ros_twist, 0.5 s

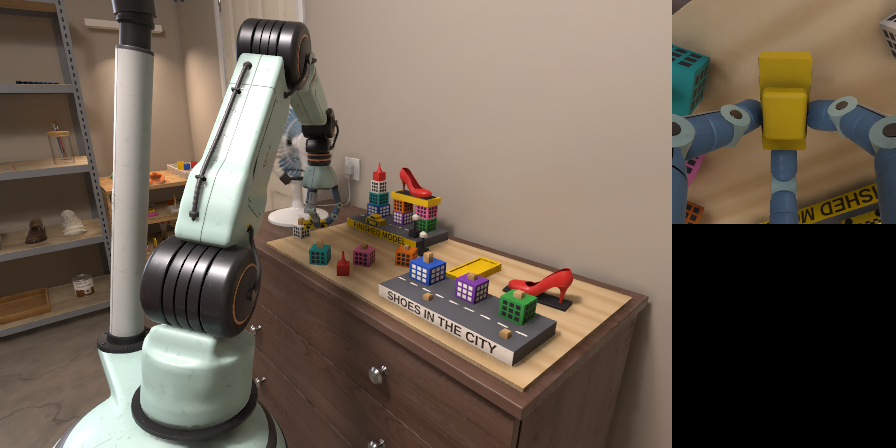R 392 339 969, 0 0 -100, 87 50 0, 26, tips 0 -22 146, 19 12 146, -17 9 145. Base. Camera -187 -481 1275, 58 76 -30, 79 -61 -1

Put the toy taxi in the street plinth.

twist: {linear: {x: -0.023, y: -0.210, z: 0.030}, angular: {x: -0.02, y: 0.01, z: -0.56}}
gripper: {position: 0.011}
thumb: {thumb_x: 0.000, thumb_y: 0.000, thumb_z: 0.000}
index: {index_x: 0.002, index_y: -0.003, index_z: -0.002}
middle: {middle_x: 0.000, middle_y: 0.000, middle_z: 0.000}
cmd_vel: {linear: {x: 0.000, y: 0.000}, angular: {z: 0.000}}
